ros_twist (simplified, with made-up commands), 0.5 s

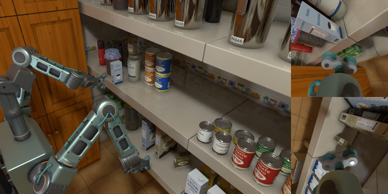R 552 -271 202, 78 10 -61, 44 61 66, 40. L 556 182 511, 76 38 -52, -29 -52 -80, 40. Camera 23 -866 1164, 54 64 -55, 77 -63 2

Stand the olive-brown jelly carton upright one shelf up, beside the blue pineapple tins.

right_twist: {linear: {x: 0.050, y: 0.062, z: -0.136}, angular: {x: 0.29, y: -0.43, z: -0.43}}
right_gripper: {position: 0.040}
left_twist: {linear: {x: 0.043, y: 0.029, z: 0.030}, angular: {x: 0.44, y: -0.39, z: -0.37}}
left_gripper: {position: 0.040}
